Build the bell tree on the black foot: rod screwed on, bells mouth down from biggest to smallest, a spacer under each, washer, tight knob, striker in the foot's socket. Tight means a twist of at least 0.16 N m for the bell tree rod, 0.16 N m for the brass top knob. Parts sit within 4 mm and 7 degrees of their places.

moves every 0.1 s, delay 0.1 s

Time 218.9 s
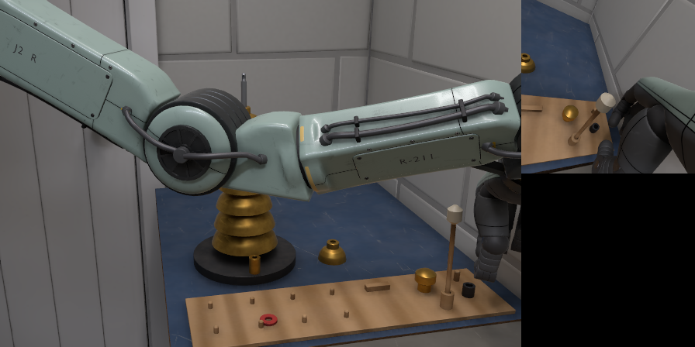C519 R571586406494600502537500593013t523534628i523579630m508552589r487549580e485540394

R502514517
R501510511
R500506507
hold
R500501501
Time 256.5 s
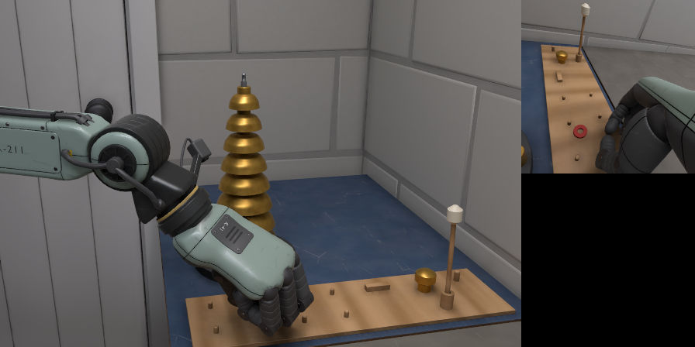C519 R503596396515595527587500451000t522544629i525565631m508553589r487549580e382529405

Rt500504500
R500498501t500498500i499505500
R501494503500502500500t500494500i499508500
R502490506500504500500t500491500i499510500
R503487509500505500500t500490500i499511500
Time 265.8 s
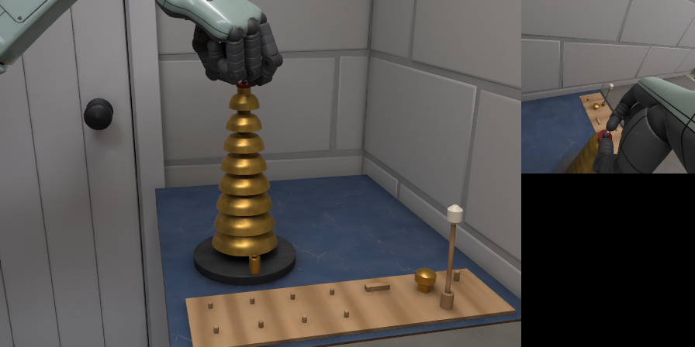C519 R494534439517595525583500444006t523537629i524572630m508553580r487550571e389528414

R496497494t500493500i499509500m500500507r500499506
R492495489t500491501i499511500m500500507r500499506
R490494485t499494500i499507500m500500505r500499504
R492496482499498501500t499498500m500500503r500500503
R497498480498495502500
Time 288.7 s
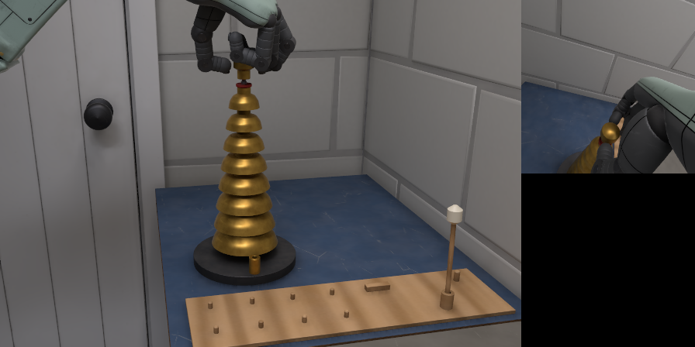C519 R494530440497595530600500510018t522530628i523582630m508552588r487549578e397526409

R502500501500465500500
R502500501500464500500m500500501
R502499501501462500500
R502499501501461500500
R501499501500463500500
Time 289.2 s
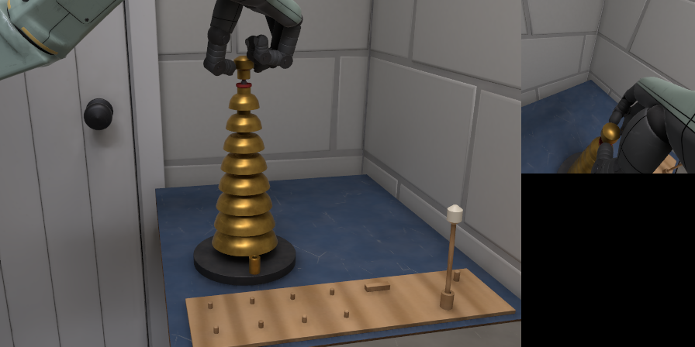C519 R494530441478595521569500572018t522530628i523582630m508553589r487548579e415519406

R501499500500477501500
R501499500501492501500
hold
hold
hold
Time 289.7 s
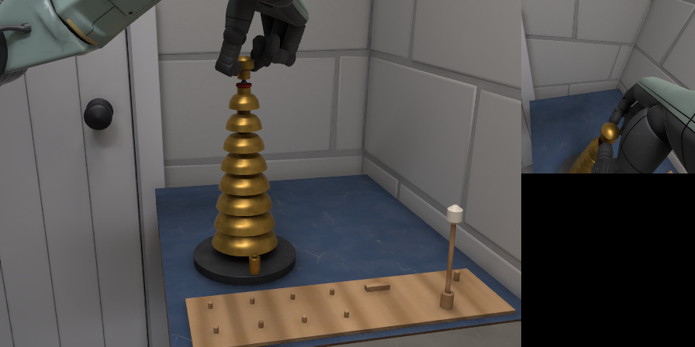C519 R494529440474595517553500585018t522530628i523582630m508553589r487548579e421516405

R500500500
hold
hold
R499499500t500503500i500497500
Rt500505500i500495500
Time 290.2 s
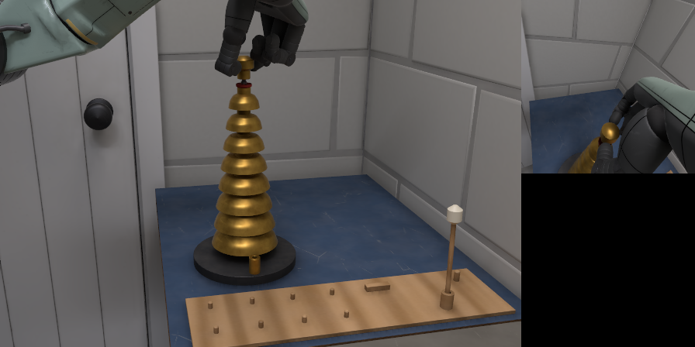C519 R494529440474595517553500585017t522531629i523581630m508553589r487548579e421516405

hold
Ri500495500
Rt500497500i500499500
R500500500499503500500t501501499i501496498m500500498r500500499
R499501500499517500500t501506497i501493496m500500496r500500496
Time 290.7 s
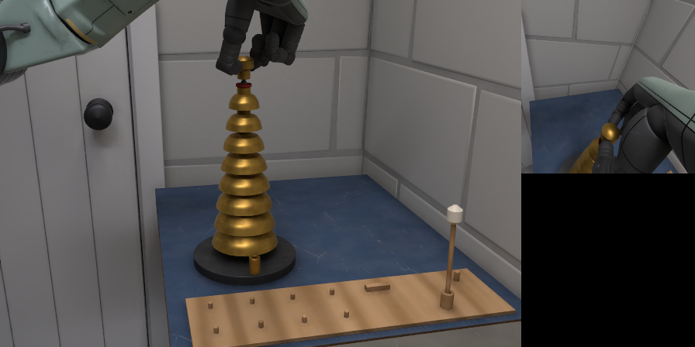C519 R494529440474595517555500584013t522533628i523577631m508553589r487548579e421516405

R498500499500532500500t501509497i502491496
R497500498500538499500m500500496r500500496
R498500499500539499500t501509497i502490497m500500496r500500497
R498500499500537499500m500500496r500500497
R498500500500535499500i501490496m500500496r500501497
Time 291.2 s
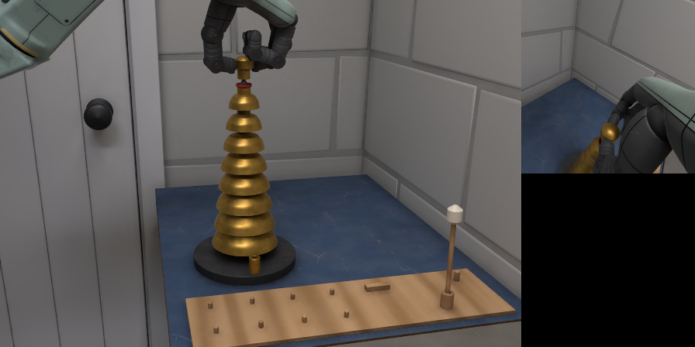C519 R494529440490595529595500531010t522535628i524576630m508553582r487548573e402525408

R498500500500534500500m500500496r500501497
R498500500500533500500
R498500500499532500500m500501497r500501497
R498500500499531500500
R499500500500531499500
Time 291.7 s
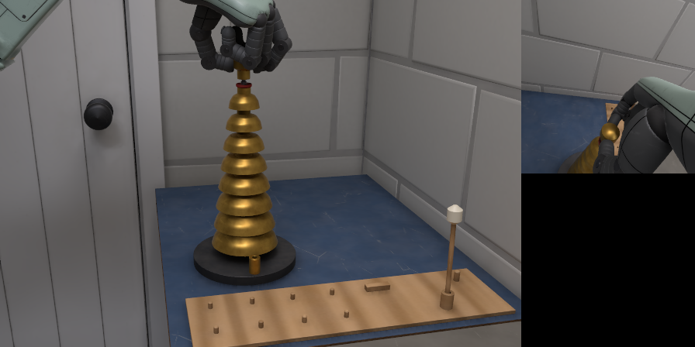C519 R494529440509595529595500469010t522535628i524576630m508554577r487550568e392527412

R499500500500532500500m500500499r500502499
R499500501499533500500
R499500501499534500500
R499500501500535500500
R499500501500534501500
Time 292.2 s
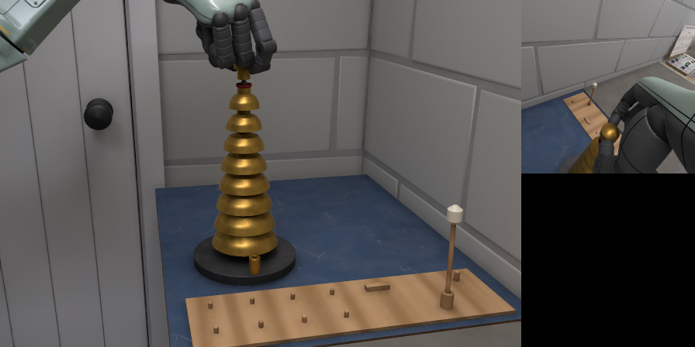C519 R494529440526595518556500417010t522535628i524576630m508554576r487552567e396526421

R499500500500521501500
R500500500500507501500
hold
hold
hold
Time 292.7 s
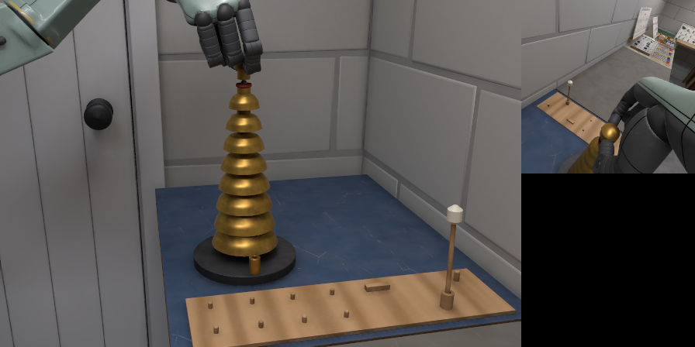C519 R494529440528595512539500408010t522535628i524576630m508554576r487552567e400524424

Rt501506498i501492497
R500499499t500502499i500497499
Rt500499500i500501500
R500500499500497500500
R501501499500484500500t500499500
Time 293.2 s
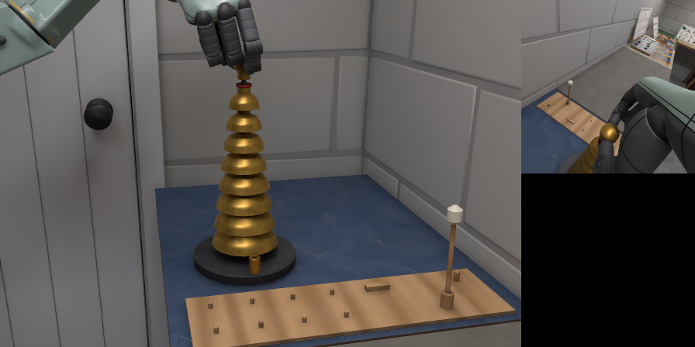C519 R494529440528595513541500409013t522534629i523578631m508554576r487552567e400524424

R501501499500470500500i500501500
R500500498500464500500t500497500i500503500
R501499498500464499500t500495500i499504500
R502499499501466499500
R501500500501468500500t500499500i500502500m500499506r500498505
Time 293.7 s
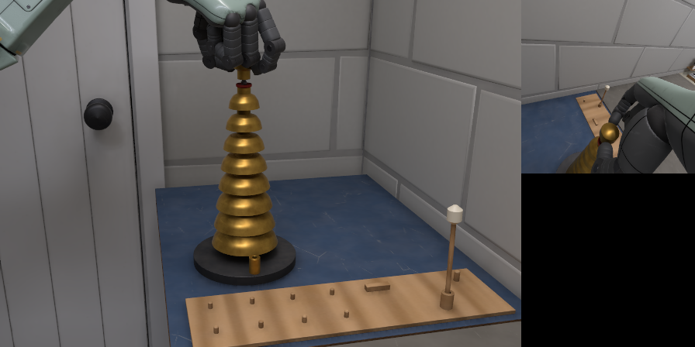C519 R494530440515595526587500450020t522529629i523582631m508554576r487552567e392527414

R502500500501469499500m500498509r500496508
R502499500501469499500m500498509r500497508
R501499500501468500500m500500507r500499506
R501500500500467500500r500500504
R502500500500466500500m500501503r500500503
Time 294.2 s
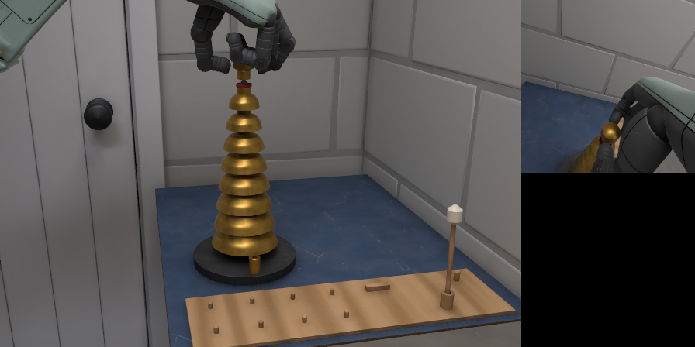C519 R494530440497595530600500510018t522530629i523583631m508552588r487548578e397526410

R502499501501465500500
R502499501501464500500
R502500500501463500500
R502499501501461501500
R501499501500463501500
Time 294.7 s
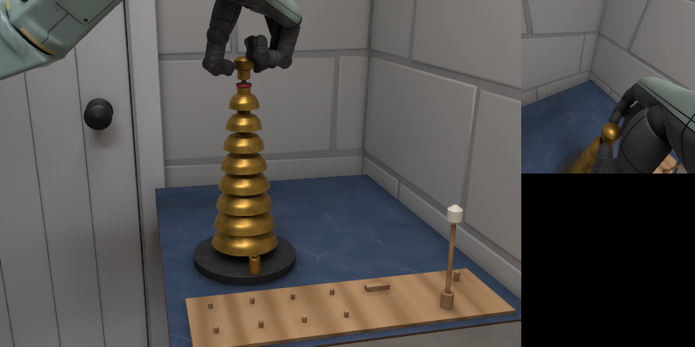C519 R494530441478595521569500572019t522530629i523583631m508552589r487548579e415519406

R501499501500477500500
hold
hold
R499499499500500500500
hold
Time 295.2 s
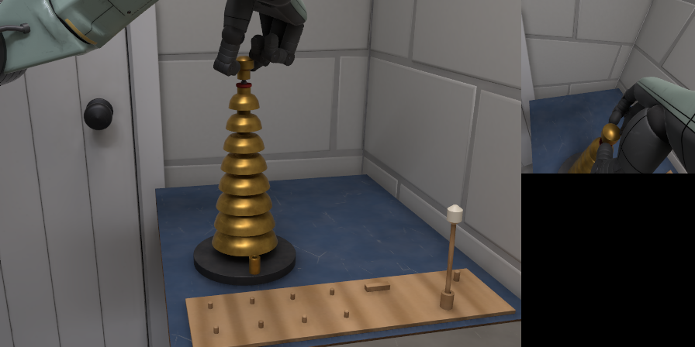C519 R494529440474595516553500585019t522530629i523583631m508552589r487548579e421516405

R501500500t500502500i500498500
Rt500505500i500495500
Ri500495500
Ri501495500
R499500500t500497500i501495500
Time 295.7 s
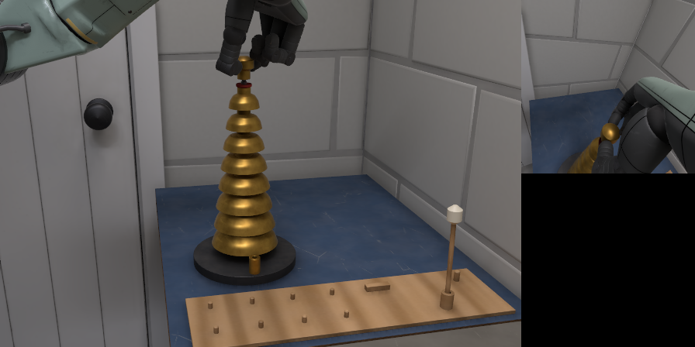C519 R494529440474595516553500585012t522534629i523578631m508552589r487548579e421516405

Rt500499499i500497498
R500500500500503500500t501504498i501494497m500500497r500500497
R499500499500517500500t501509497i502491496m500499496r500500496
R498500498500532500500i502492496m500500496
R497500498500538500500t501510497i502490496m500500496r500500497
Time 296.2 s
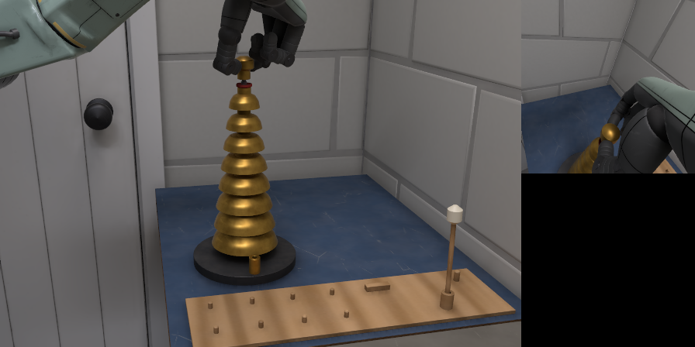C519 R494530440478595522573500568010t522534628i524575630m508552586r487548576e414520406

R498500499500539500500m500500496r500500497
R498500499500537499500m500500496r500500497
R498500499500535499500i501489495m500500496r500501497
R498500500500534500500m500500496r500501497
R498500500499533500500
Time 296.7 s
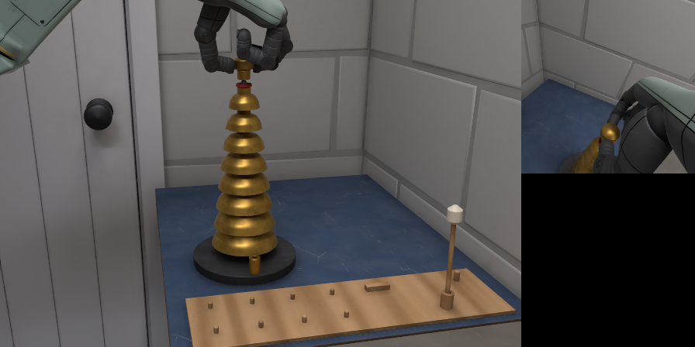C519 R494529440498595531600501505010t522535628i524576631m508552579r487549571e396526410

R498500500499532499500m500501497r500501497
R498500500500531499500
R498500500500531500500
R498500500499531500500m500501499r500502499
R499500501499532500500
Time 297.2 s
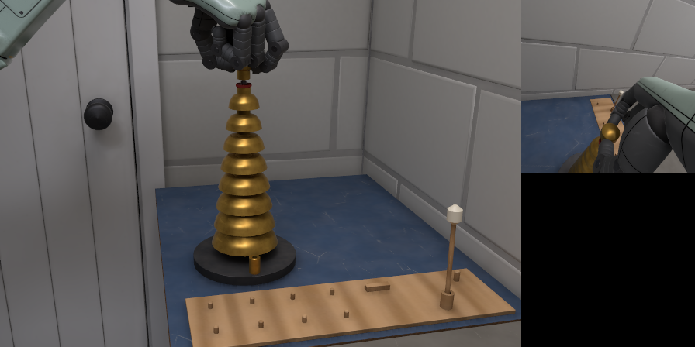C519 R494530440517595526584500446010t522535628i524576631m508553576r487551568e391527415

R499500501500534501500
R499500501500536501500
R499500501499534500500
R499500500499521500500
hold
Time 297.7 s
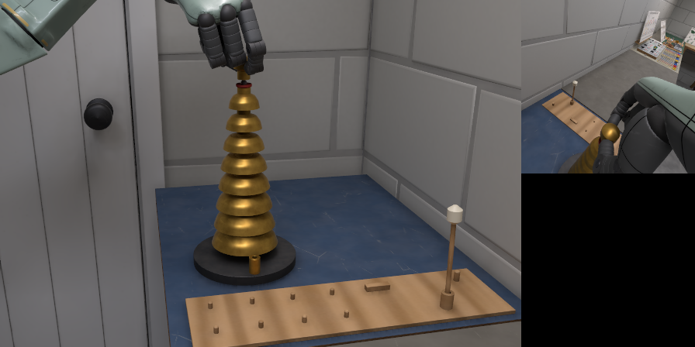C519 R494530440529595512540500408011t522535628i524576631m508554575r487552567e399524424

hold
hold
R500500500500500500500
R500499500t501504499i501494498
Rt500499500i500499500
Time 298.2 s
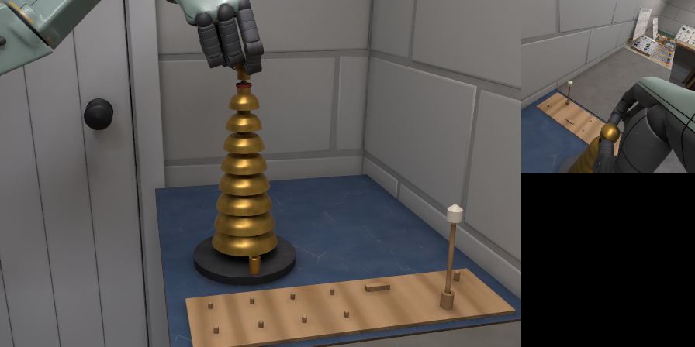C519 R494530440529595512539500408011t522535629i524576631m508554575r487552567e400524424

Ri500501500
hold
R500501500500491500500t500499499i500501499
R501501499500476500500
R501500498500466500500t500494501i499505499m500500501r500500501
R500499498501464500500i499506500m500499506r500498505
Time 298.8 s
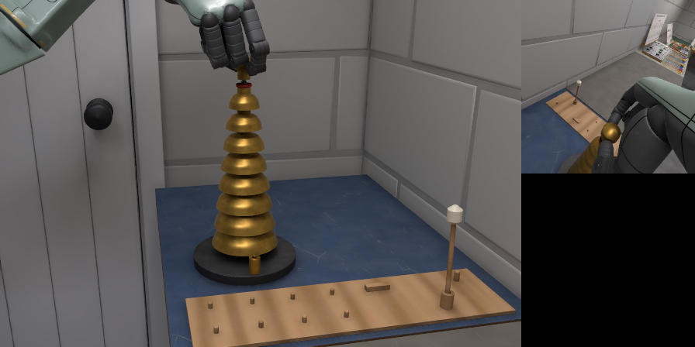C519 R495530440524595518560500420015t522533628i524578631m508554575r487552567e395526419

R501499499501466500500t500497500i499504500m500499507r500499506
R502500500500467499500t500501499m500500507r500499506
R502500500500468499500i500499500m500500507r500499506
R501500499501469500500m500499506r500498505
R501499499501468500500m500499504r500498504
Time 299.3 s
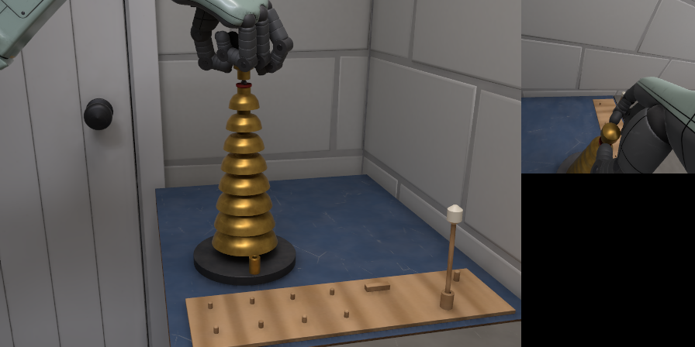C519 R494530440508595529596500473020t522529628i523583630m508553586r487550577e392527412

R501499500501468500500m500500502r500499502
R502499500501467500500
R502500500501466500500
R502500501501465500500
R502500501500463500500
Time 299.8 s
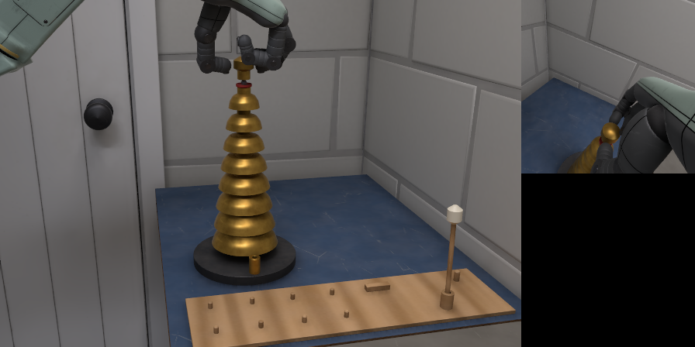C519 R494530441489595529593500536019t522530628i523582630m508553589r487548579e404524407

R502499501500461500500
R502499501500460501500
R501499501501469501500
R501499500501486500500
R500499500500497500500
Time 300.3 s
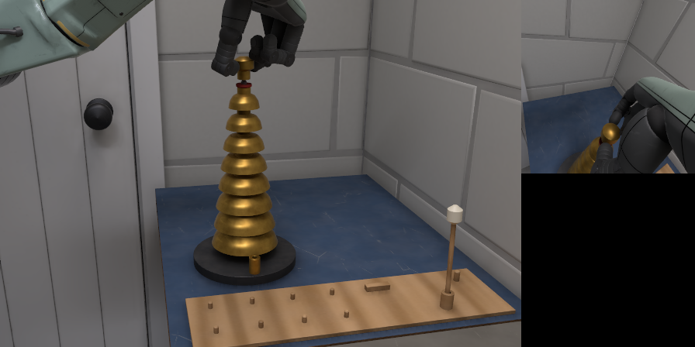C519 R494530441474595517553500585019t522530628i523582630m508553589r487548579e421516405

hold
hold
hold
Rt500501500i500498500
R500500500t500504500i501495500
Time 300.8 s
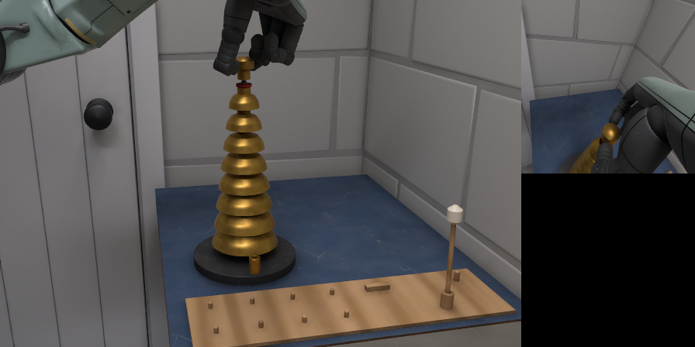C519 R494529440474595516553500585019t522530628i523582630m508553589r487548579e421516405

hold
R499500500t500504500i501495500
Ri500495500
R500500500500503500500t500498500i500499500
R500500499500517500500t500501499i500497498m500500499r500500499
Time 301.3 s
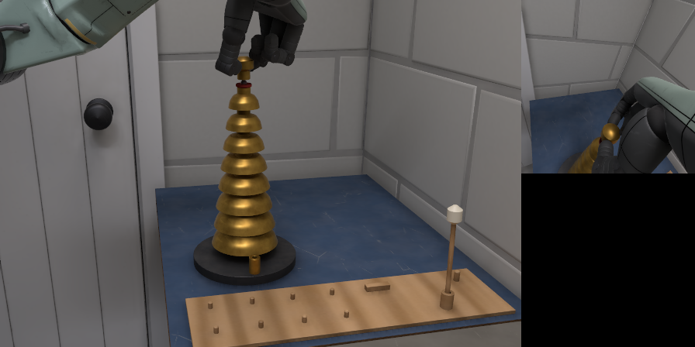C519 R494529441474595516553500585012t522534629i523577631m508553589r487548579e421516405

R499501498500532500500t501506497i501493496m500500496r500500496
R497500498500538500500t501509497i502491496
R497500499500539500500m500500496r500500496
R498500500500537500500t501509497i502490496m500500496r500500497
R498500500500535499500m500500496r500500497
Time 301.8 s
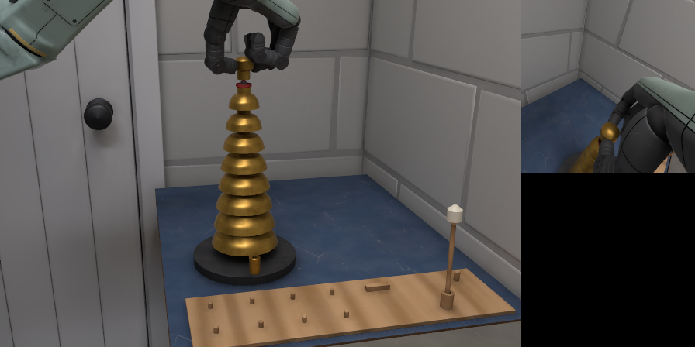C519 R494530440488595529593501537010t522535628i524576630m508553584r487548575e402525408

R498500501499534499500m500500496r500501497
R498500501499533500500m500500496r500501497
R499500501500532500500
R499500501499532500500i501489496m500501497r500501497
R499500501499532500500
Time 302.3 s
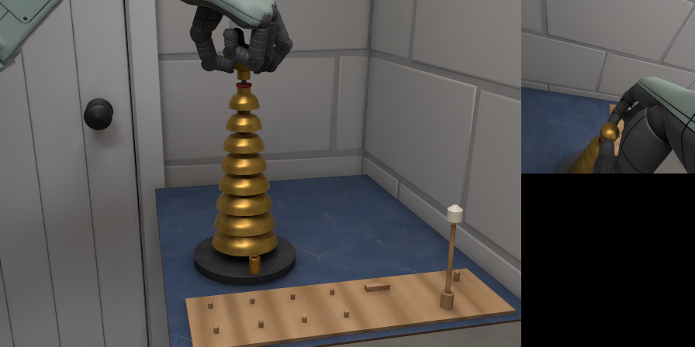C519 R494530440507595531597501474010t522536628i524576630m508553578r487549570e392527412

R499500501499531500500
R499500501499532500500m500500499r500502499
R499500502499534500500
R499500502500536500500
R499500502500535501500
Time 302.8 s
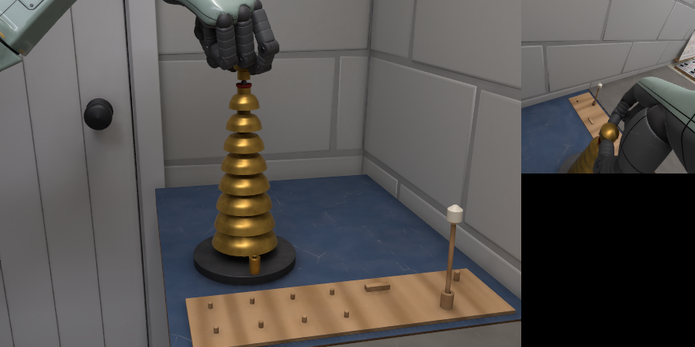C519 R494530440525595520562500422010t522536628i523576631m508554576r487552567e396526420

R500500501499522501500
hold
R500500500500501501500
hold
Rt501505498i501493497
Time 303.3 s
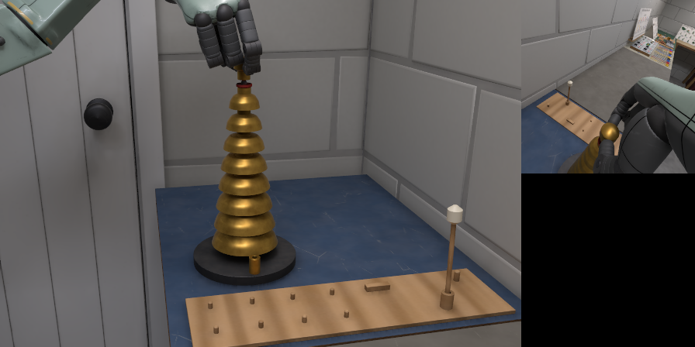C519 R494530440529595512539500408010t522536628i523576631m508554576r487552567e400524424

Rt501502499i501496498
Rt500501500i500499500
Rt500499500i500499500
Ri500500499
R501501500500496500500t500499499i500500499
R501501499500482500500t500499500i500501500
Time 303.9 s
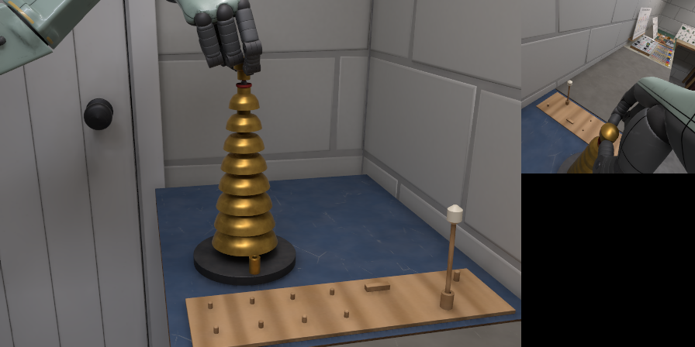C519 R494530440528595512540500408013t522534629i523578631m508554576r487552567e399524424

R501500499500469500500t500496500i499503500
R501499498500465500500t500494500i499506500m500499504r500498504
R501499498501465500500t500496500m500500507r500499506
R501500499501466499500t500500501i500502500m500500507r500499506
R501500500500467499500m500500507r500499506
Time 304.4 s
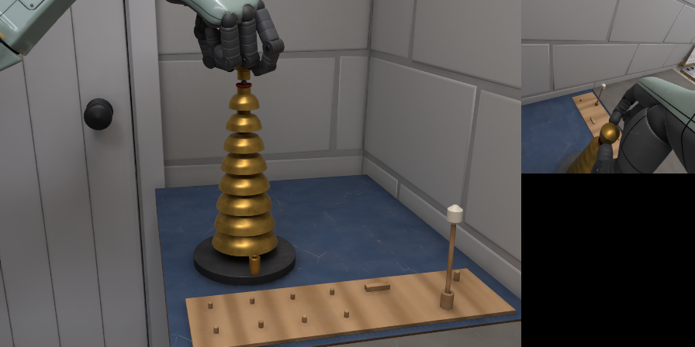C519 R494530440516595526584501446021t522528628i523584631m508553581r487551572e392527414

R502500500500468499500m500499506r500498505
R502500500501469500500i500499500m500499505r500498504
R501499500501469500500r500499503
R502499500501467500500
R502500500501466500500
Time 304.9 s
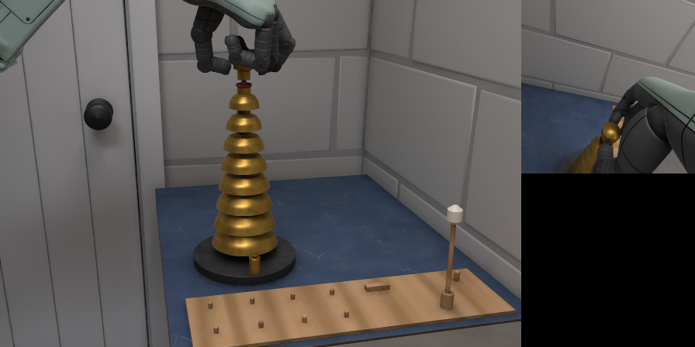C519 R494530441498595530600500504018t522530629i523582631m508552589r487548579e397526409

R502500500501465500500
R502500500500463500500
R502499501500462500500
R501499501501461501500
R501499501501464501500
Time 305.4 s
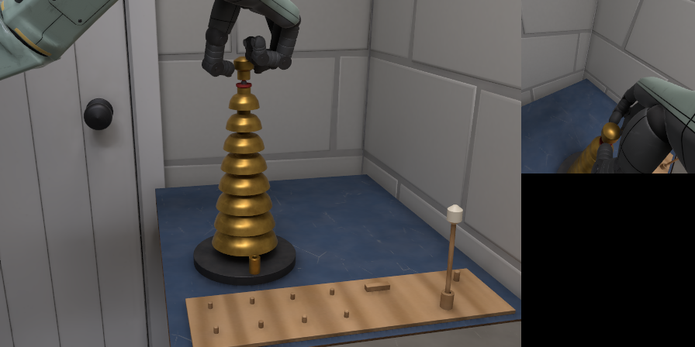C519 R494530441479595522573500568018t522530629i523582631m508552589r487548580e415519406

R501499501500478500500m500501500
R500499501500493500500
R499499500
hold
hold
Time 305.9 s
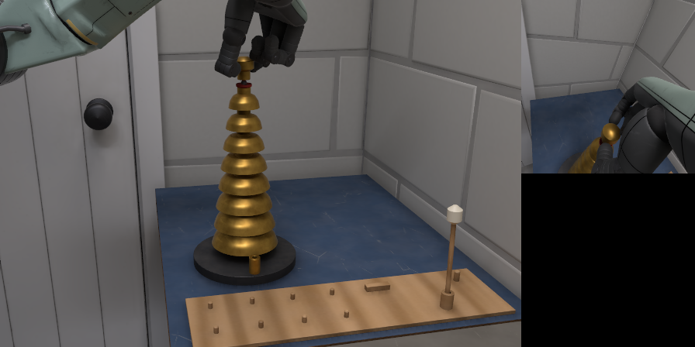C519 R494530441474595516552500585018t522530629i523582631m508553589r487548580e421516405

Ri500499500
Rt500504500i500496500
R500499500t501505500i501495500
R499499500i501495500
R499500500t500501500i501495500
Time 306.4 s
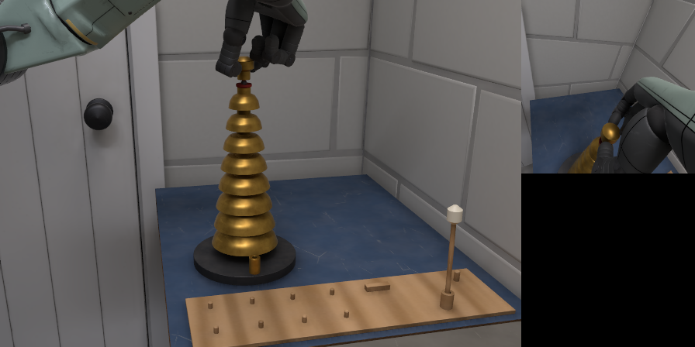C519 R494530440474595516552500585013t522533629i523578631m508553589r487548580e421516405

Rt500499499i500498499
R500501500500503500500t501503497i501495497m500500497r500501497
R500501499500517500500t501508496i501491495m500500496r500500496
R499500498500532500500t501509497m500500496
R498499498500539500500t501510497i502490497m500500496r500500497
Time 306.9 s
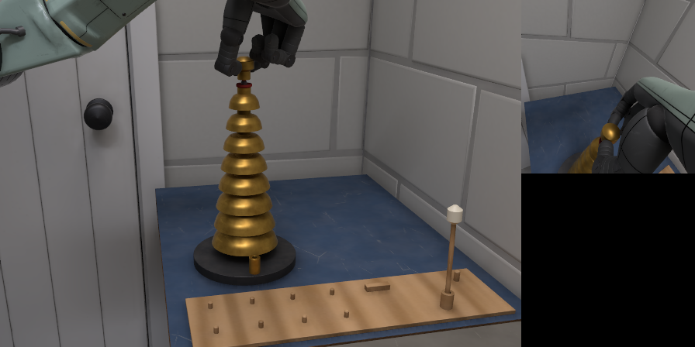C519 R495530440477595521567500574011t523534628i524576630m508553586r487549577e414520406

R498499499500539500500m500500496r500500497
R498500499500537500500t501509497m500500496r500500497
R498500499500535499500m500500496r500501497
R498500500499534499500i501490495m500500496r500501497
R498500500499533500500
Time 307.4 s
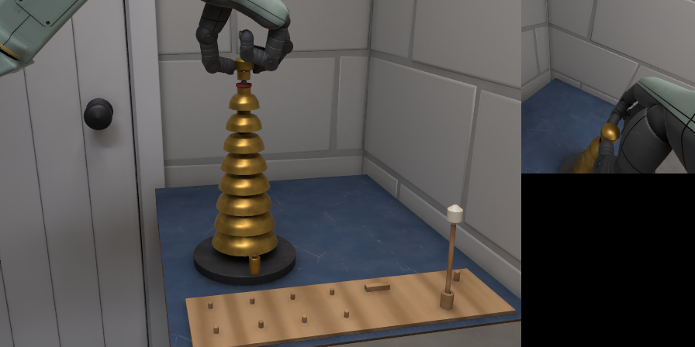C519 R494530440496595531599500511010t522535629i524576631m508553579r487549572e396527410

R498500500500531500500m500501497r500501497
R498500500500531500500
R498500500499531500500
R498500500499532500500r499501499
R499500501499533500500
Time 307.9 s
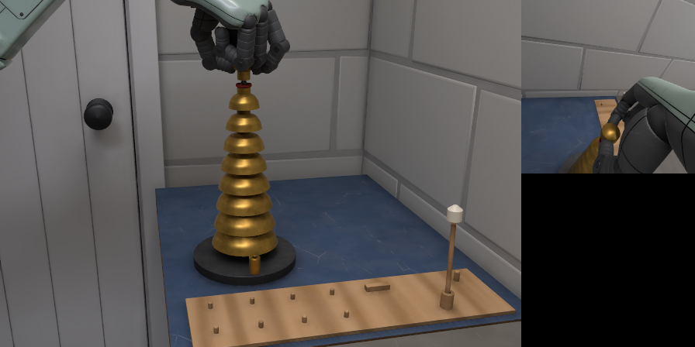C519 R495530440515595527587500451011t522535629i524576630m508554576r487550568e391527415

R499500501500534500500
R499500501500536500500
R499500501500534501500
R499500501499521501500
hold
